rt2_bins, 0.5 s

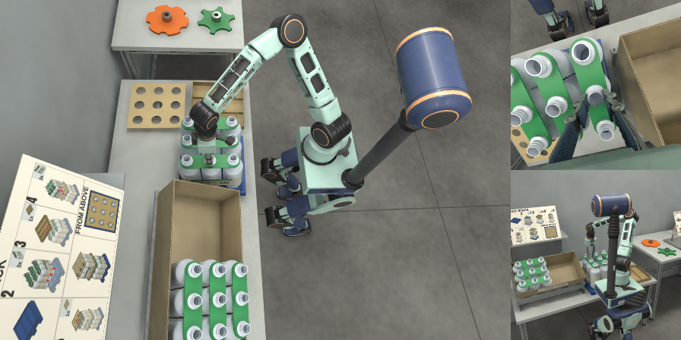R 463 26 885, -1 0 -100, 1 100 0, 31. Base. Camera 411 549 1941, -10 -40 -91, -99 6 9

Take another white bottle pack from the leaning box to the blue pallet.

0 128 128 127 128 128 129 154 128 128 128
